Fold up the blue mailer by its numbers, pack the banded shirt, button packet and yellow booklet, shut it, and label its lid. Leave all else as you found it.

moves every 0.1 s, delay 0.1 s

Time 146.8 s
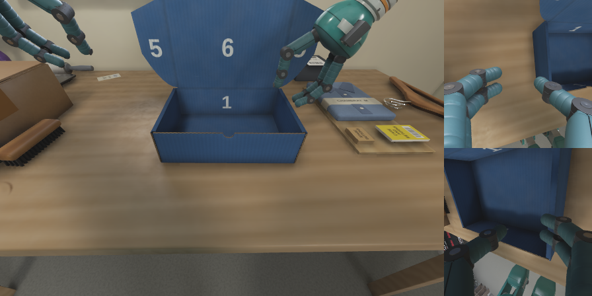C542 R539533335445584503584555498043t500475646i512536649m488536648e604497268 L432519333528589536596475487040t500529646i512472646m488472647e373449254 E500542

R557482511509502490500t500477500i500510498m500511498
R560489521512503485500t500474500i500519499m500520499
R560493526515504483500t500475499i500524499m500524499
R560494529516504482500t500474500i500524500m500526500e513487493
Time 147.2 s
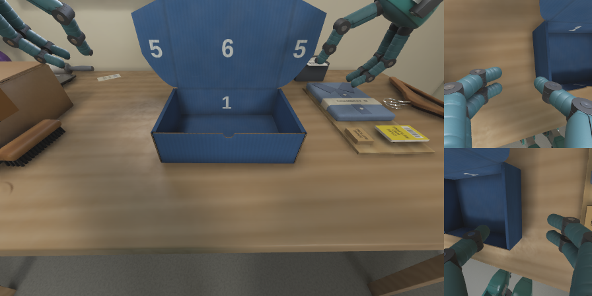C542 R565528343464591521593537503090t500446646i512553647m488553647e614488263 L432520333528589536596475487040t500529646i512472646m488472647e373449254 E500542

R560495529516504481500i500518500m500517500
R560496529516504481500t500490500i500513499m500512499
R558496528515503482500t500493499
R545498521511503486500t500496500m500503500
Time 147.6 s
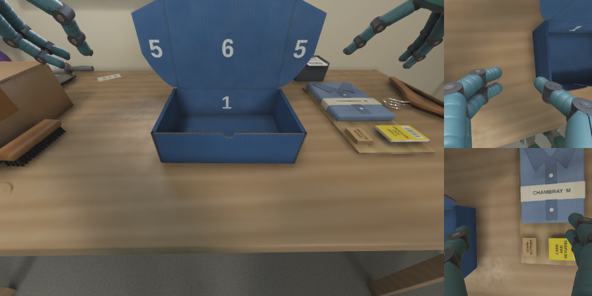C542 R591525356490590543600509503126t500427646i512573647m488573646e618483260 L432520333528589536596475487040t500529646i512472646m488472647e373449254 E500542

R530499514508502490500t500498500
R514500507505501495500
hold
hold
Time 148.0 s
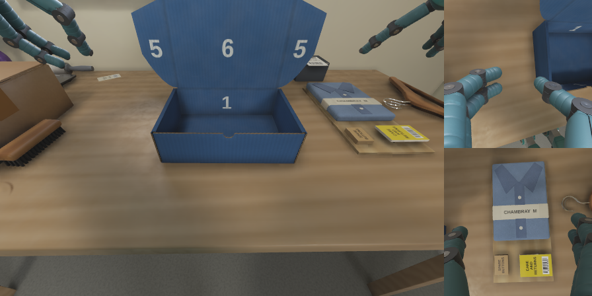C542 R600524360499586550600500502126t500425646i512574646m488574647e620482259 L432520333528589536596475487040t500529646i512472646m488472647e373449254 E500542

R500501500
hold
Rt500495497i500505498m500505498
Rt500486492i500514493m500514493
Rt500478484i500522486m500523486
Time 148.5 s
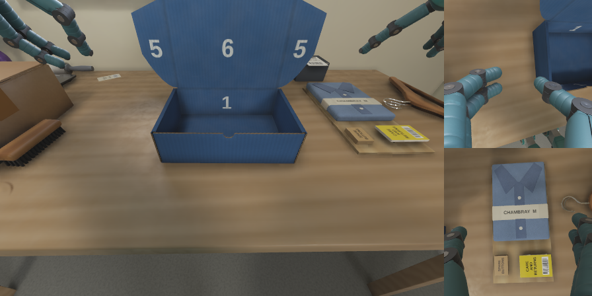C542 R600524360499586550600500502126t500420643i512579644m488579645e620482259 L432520333528589536596475487040t500529646i512472646m488472647e373450254 E500542

Rt500478483i500523485m500523484
Ri500516488
hold
hold
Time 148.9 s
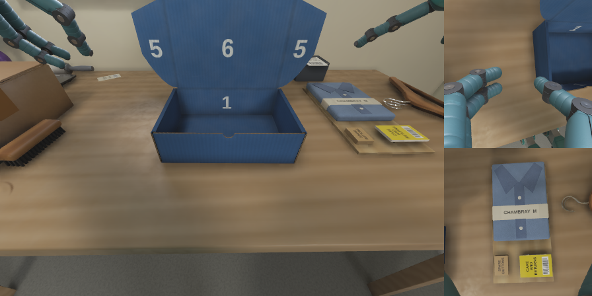C542 R600524360499586550600500502126t500398627i512601629m488601630e620482259 L432520333528589535596475487040t500529646i512472646m488472647e373450254 E500542

Ri500501499
R500503500 L500502500
R500513500498500500500e502504503 L500512499498500500500e496518503
R500525499e507509505 L500524499497500500500e492539505
R500531499498500500500e511514504 L499530499e490548505
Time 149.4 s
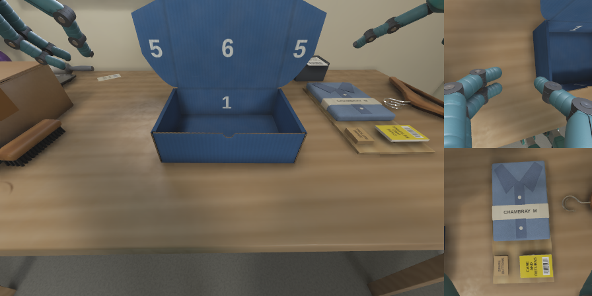C542 R600527360499587548600500502126t500398626i512602629m488602629e620483260 L432522333528590534596474487040t500529646i512472646m488472647e372456256 E500542

R500519501e512512503 L499519501e490543501
R500509501502500500500e511510502 L499511501502500500500e491538499
R500501501e509507501 L499504501503500500500e493532498
R500493501502500500500e505500500 L499495501e496519497
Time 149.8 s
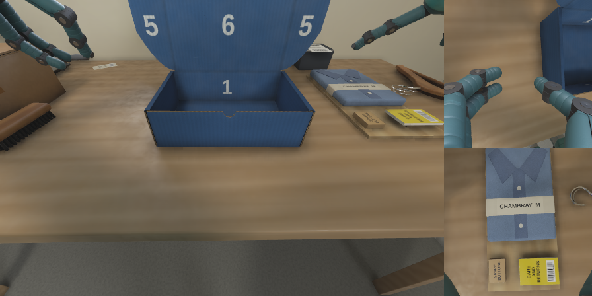C542 R600524361499587548600500502126t500398626i512602629m488602629e625475262 L432519334528590534596475487040t500529646i512472646m488472647e368461257 E500542

R500493501 L500494501e499507499
hold
hold
hold
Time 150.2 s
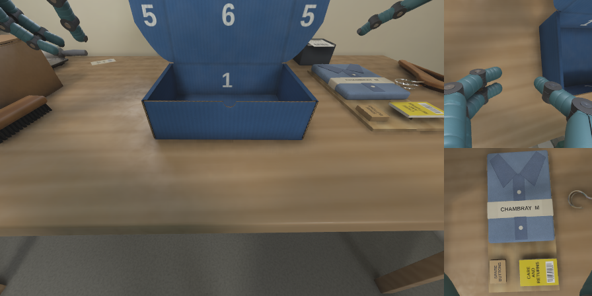C542 R600520361499587550600500502126t500398626i512602629m488602629e626473262 L432515334528589535596475487040t500529646i512472646m488472647e368461257 E500542

R500501500 E500496
E500477
E500449
E500428
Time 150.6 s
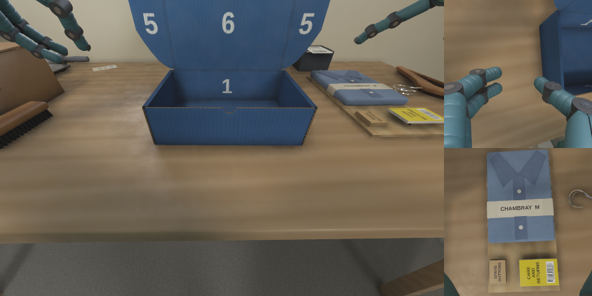C537 R600522360499587550600500502126t500398626i512602629m488602629e626475261 L432517333528589535596475487040t500529646i512472646m488472647e368463256 E500537

E500427
E500449
hold
hold
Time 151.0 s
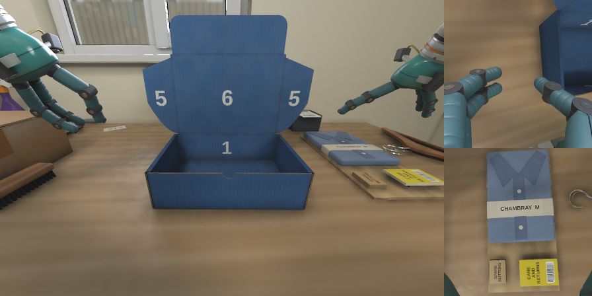C523 R600528359499587550600500502126t500398626i512602629m488602629e626481260 L432523332528589535596475487040t500529646i512472646m488472647e368469255 E500523

hold
hold
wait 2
R500508508
R501517517
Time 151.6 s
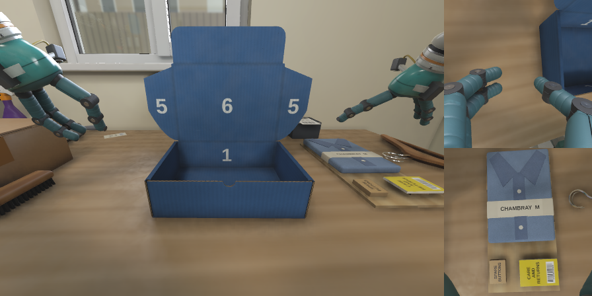C522 R600528359499587550600500502126t500398626i512602629m488602629e625482261 L432523332528589535596475487040t500529646i512472646m488472647e368469255 E500522

R502528530
R502536538
R501540539
R501539534
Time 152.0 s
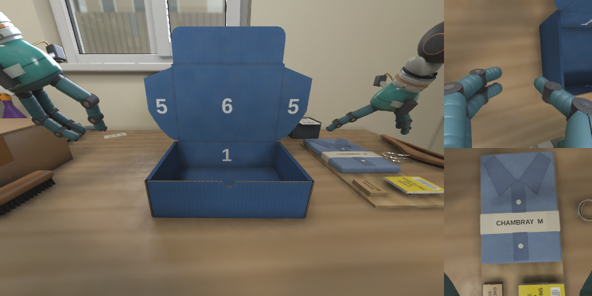C522 R600541373499587549600500502126t500398626i512602629m488602629e613490273 L432523332528589535596475487040t500529646i512472646m488472647e368469255 E500522

R501535524
R501532515
R501525508
R500516505t500504503i500495503m500495503
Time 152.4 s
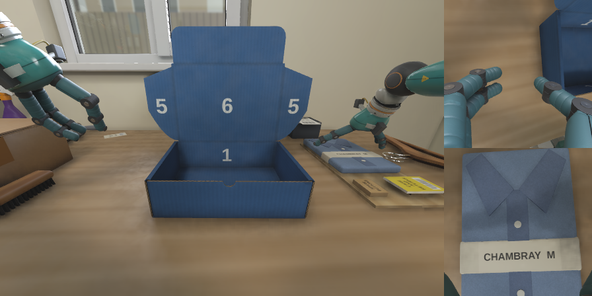C522 R601556382499587549600500502126t500398626i512602629m488602629e601495280 L432523332528589535596475487040t500529646i512472646m488472647e368469255 E500522

R500507502t500505504i500494504m500494504
Rt500505504i500494503m500494503
Rt500506505i500494503m500494503
Rt500506504i500494503m500494503
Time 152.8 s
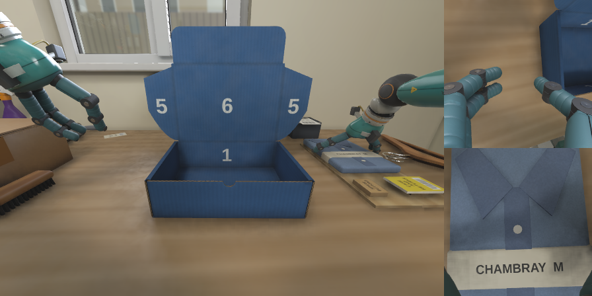C522 R601559383499587550600500502126t500403630i512595633m488595633e600495281 L432523332528589535596475487040t500529646i512472646m488472647e368469255 E500522

Rt500505504i500494504m500494504
Rt500504504i500495504m500501500
Rt500498499
R500501500i500496503m500501499
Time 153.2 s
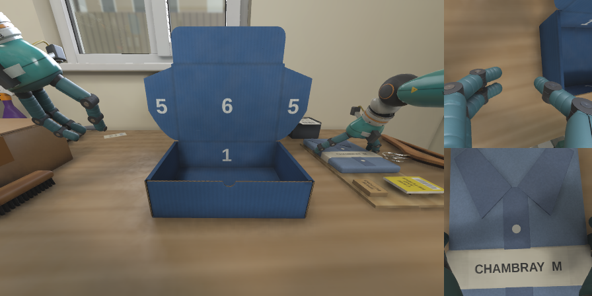C522 R601559383499587550600500502126t500407634i512589637m488593635e600495280 L432523332528589535596475487040t500529646i512472646m488472647e368469255 E500522

Rt500504503i500499501m500498501
Rt500509506i500496502m500495503
Rt500512507i500493503m500493504
Ri500491504m500493504
Rt500510506i500490505m500492504
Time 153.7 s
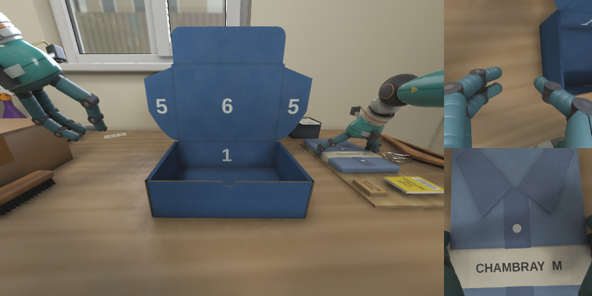C522 R601559383499587550600500502126t500411636i512586639m488589636e600495280 L432523332528589535596475487040t500529646i512472646m488472647e368469255 E500522

Rt500509505
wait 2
R500494501
R500486501
R500473498501498500500
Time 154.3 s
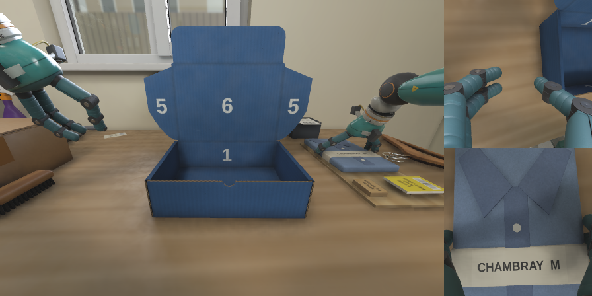C522 R601556383499587550600500501126t500413637i512584640m488587637e601494280 L432523332528589535596475487040t500529646i512472646m488472647e368469254 E500522

R501465491500494500500i500492504m500497502
R503466476500484500500
R504470462500474501500
R506474449500465501500m500497502
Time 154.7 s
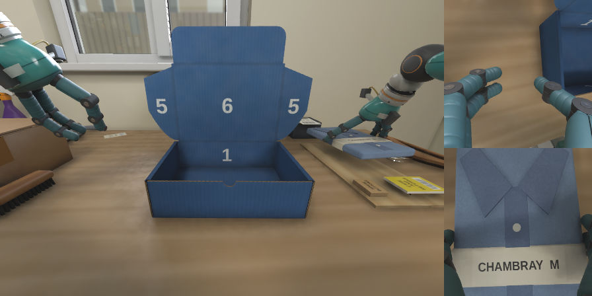C522 R602543373488587549597500524126t500414638i512583641m488586638e615489271 L432523332528589535596475487040t500529646i512472646m488472647e368469254 E500522

R505475443500460501500i500493503
R499478444500459500500i500493503
R491480449500460501500t500505503i500492503
R480484457499463501500
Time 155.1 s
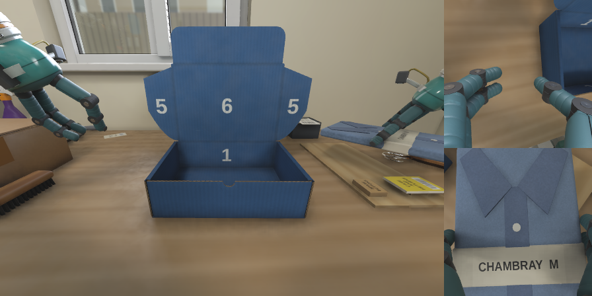C522 R600533350464587534567499574126t500414638i512582641m488585639e628483255 L432523332528589535596475487040t500529646i512472646m488472647e368469255 E500522

R468488466499465501500i500493503
R454492476500468501500t500506503m500498501
R444495483500472501500i500493503
R438497488499476500500i500492504m500498501
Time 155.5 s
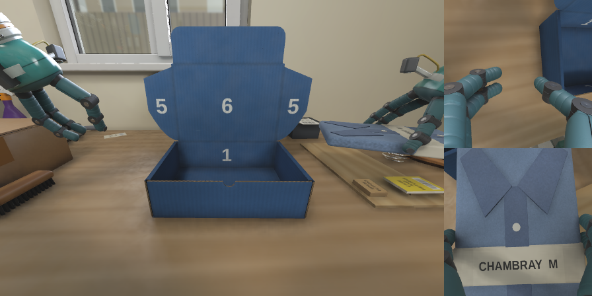C522 R582529337452587513526500597126t500415639i512581641m488584639e627484257 L432523332528589535596475487040t500529646i512472646m488472647e368469255 E500522

R437498493499480500500
R437500497500486500500
R438500500500491500500m500498502
R438500502
